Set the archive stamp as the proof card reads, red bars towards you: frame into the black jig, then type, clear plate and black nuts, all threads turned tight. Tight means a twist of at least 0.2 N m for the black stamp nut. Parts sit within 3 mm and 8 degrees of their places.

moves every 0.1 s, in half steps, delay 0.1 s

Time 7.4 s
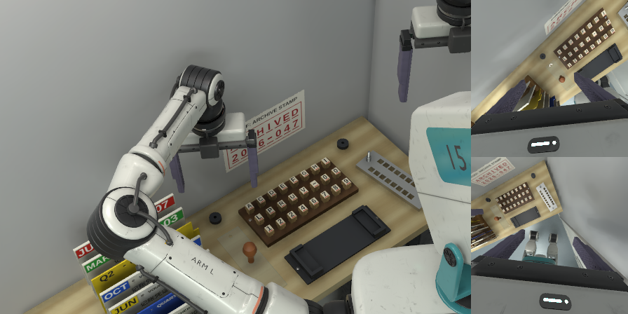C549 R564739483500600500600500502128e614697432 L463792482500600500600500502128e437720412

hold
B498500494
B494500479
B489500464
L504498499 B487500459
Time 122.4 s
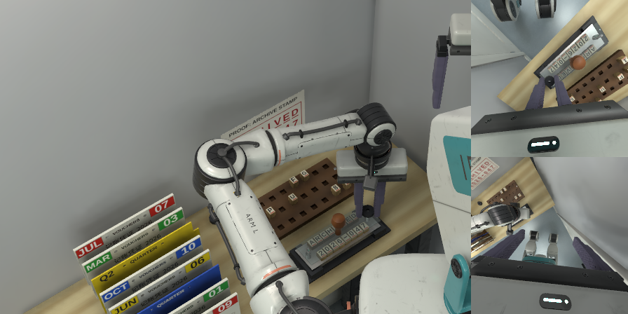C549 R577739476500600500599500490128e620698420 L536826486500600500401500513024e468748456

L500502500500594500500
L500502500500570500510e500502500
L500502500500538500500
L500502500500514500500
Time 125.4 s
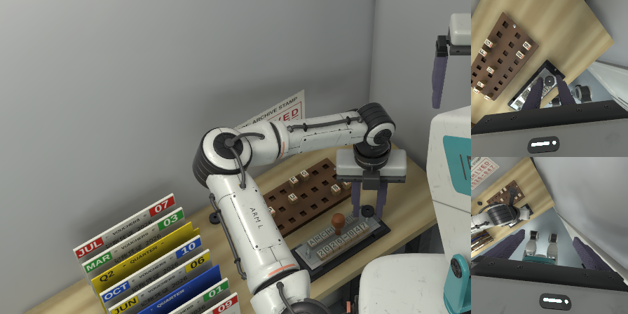C549 R577739476500600500599500490128e620698420 L536826486500600500600500501034e470740455

L500500498500396500500
L500498500500410500500
L500500500500432500466
L500500500500462500500
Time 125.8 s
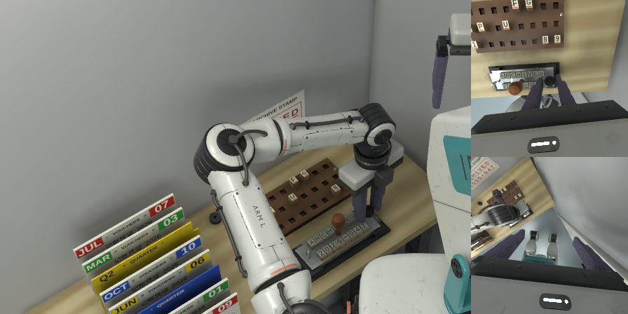C549 R577739476500600500599500490128e620698420 L536826486500600500575500566034e471737455

hold
L500500500500498500500
hold
hold
L500500500500546500500e500502500
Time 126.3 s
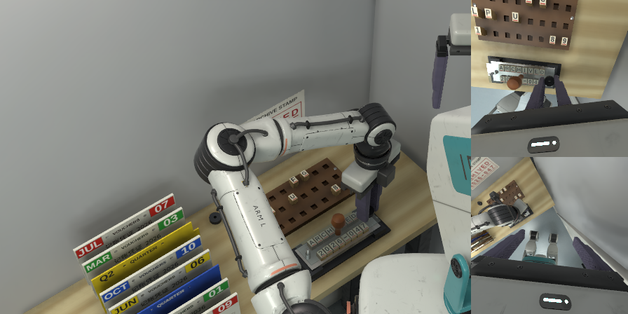C549 R577739476500600500599500490128e620698420 L536826486500600500567500574024e472737455

L500502500500592500500
L500502500500606500500e496512502
L500502500500608500500
L500502500500608500500
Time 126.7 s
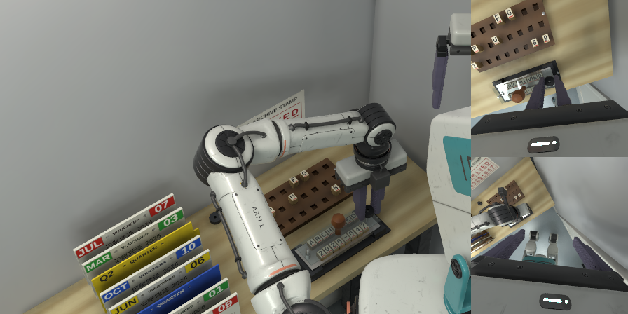C549 R577739476500600500599500490128e620698420 L536826486500600500592500538024e471739455

L500502500500608500500e494512501
L500502500500608500500
L500502500500608500500
L500502500500608500500e498510502
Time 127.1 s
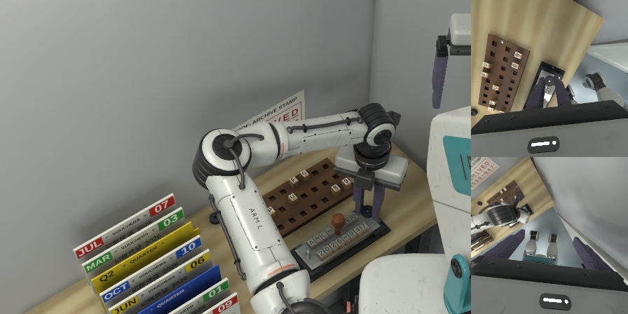C549 R577739476500600500599500490128e620698420 L536826486500600500586500449024e470742456

L500502500500608500500
L500502500500608500500
L500502500500608500500e498508500
L500502500500608500500
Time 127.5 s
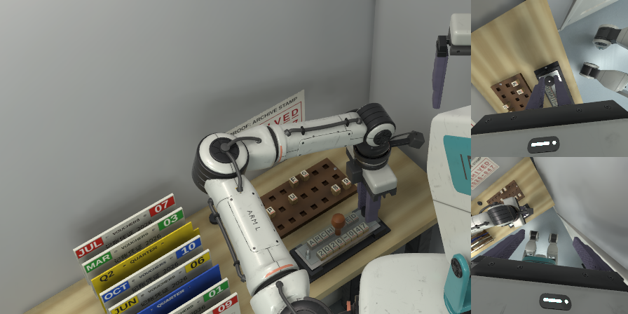C549 R577739476500600500599500490128e620697420 L536826486500600500531500405024e469745456

L500502500500608500500
L500502500500608500500e500508502
L500502500500608500500
L500502500500608500500e498506500
